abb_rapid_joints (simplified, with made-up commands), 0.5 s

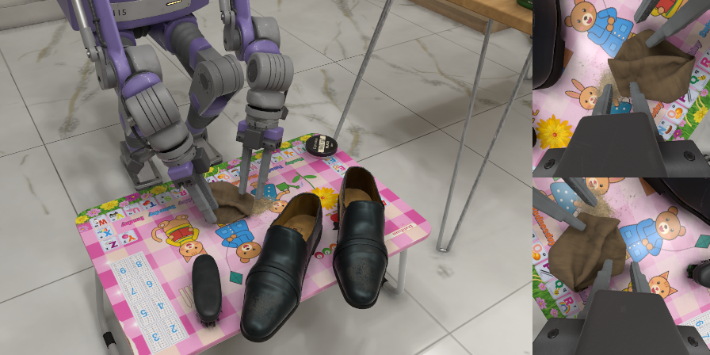R joints 2 59 133 19 67 -66, 580 -129 315, 18 29 -94, 85 -53 0, 26. L joints -13 59 133 12 62 -47, 569 -34 315, 19 -28 -94, -82 -57 1, 26. Torso joints 19. Camera 1243 -422 979, -66 41 -63, 52 85 1
T_ROB_R: MoveAbsJ [2.0,58.8,133.4,19.5,66.9,-66.1], v10, fine, tool0;
T_ROB_R: g_MoveTo 26.5;
T_ROB_L: MoveAbsJ [-13.2,59.3,133.4,11.9,62.0,-47.0], v10, fine, tool0;
T_ROB_L: g_MoveTo 25.6;
Set_torso [19.1];

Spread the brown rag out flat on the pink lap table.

T_ROB_R: MoveAbsJ [2.0,61.2,134.3,19.5,67.0,-66.1], v40, fine, tool0;
T_ROB_L: MoveAbsJ [-13.1,61.9,134.2,12.0,62.1,-47.0], v40, fine, tool0;
